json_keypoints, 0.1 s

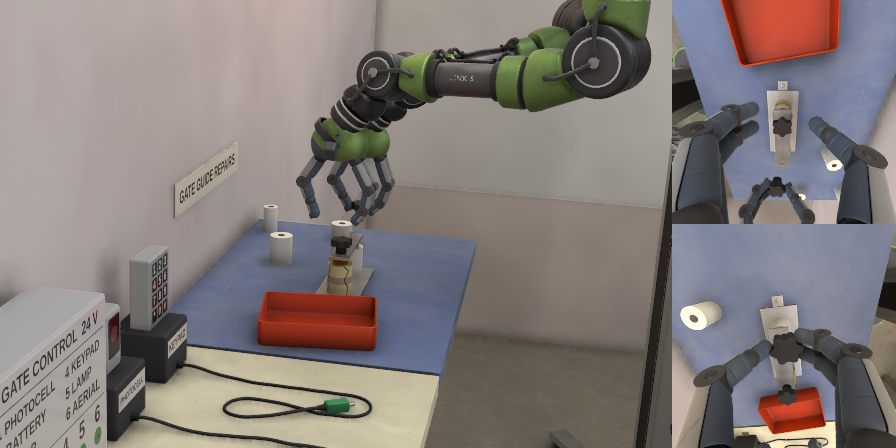R 454 -62 130, 0 0 -100, -100 3 0, 24, tips 0 -21 144, 12 19 145, -12 21 146. L 467 105 159, 0 1 -100, 100 -9 0, 55, tips 0 36 145, 12 -35 147, -12 -35 147. Base. Camera 161 1812 633, 17 -95 -27, -98 -19 4
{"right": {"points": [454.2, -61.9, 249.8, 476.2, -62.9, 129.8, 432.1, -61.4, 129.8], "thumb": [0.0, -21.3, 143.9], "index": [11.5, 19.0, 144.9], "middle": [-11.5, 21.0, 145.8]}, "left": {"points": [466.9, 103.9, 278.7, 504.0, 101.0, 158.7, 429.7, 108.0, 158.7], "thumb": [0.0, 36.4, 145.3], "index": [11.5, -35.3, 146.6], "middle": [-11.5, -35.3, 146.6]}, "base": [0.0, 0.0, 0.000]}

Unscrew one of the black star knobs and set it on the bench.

{"right": {"points": [429.5, -107.7, 219.2, 443.9, -108.6, 99.2, 414.7, -107.6, 99.2], "thumb": [0.0, 8.8, 128.9], "index": [11.5, -2.9, 135.1], "middle": [-11.5, -5.0, 134.8]}, "left": {"points": [465.1, 62.8, 246.1, 502.0, 54.7, 126.2, 428.5, 70.2, 126.0], "thumb": [0.0, 36.7, 145.3], "index": [11.5, -35.6, 147.5], "middle": [-11.5, -35.6, 147.5]}}
